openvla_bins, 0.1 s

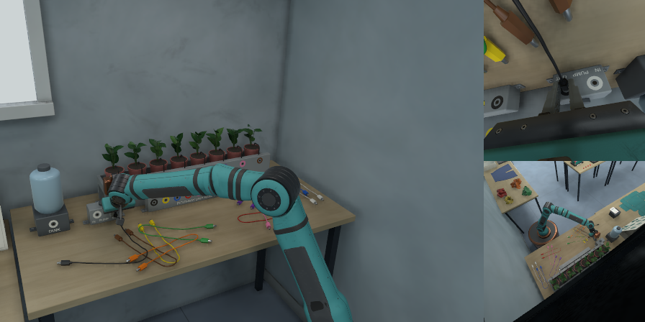R -482 198 1630, -36 47 81, -86 16 -48, 16. Camera 910, 5 -91 -40

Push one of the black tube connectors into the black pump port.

126 127 131 130 128 129 1
